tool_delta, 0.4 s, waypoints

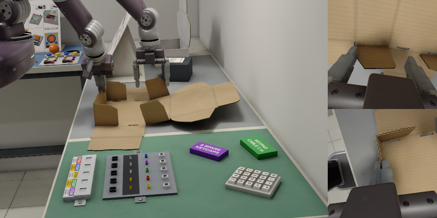R -226 437 1397, 1 90 43, 100 0 -3, 2. L -58 446 1454, 1 100 0, -100 2 5, 94. Base. Camera 513, -1 35 94, 100 4 0

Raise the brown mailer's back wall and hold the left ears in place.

R499501504499498502498 L502540479498503500500 B500500500
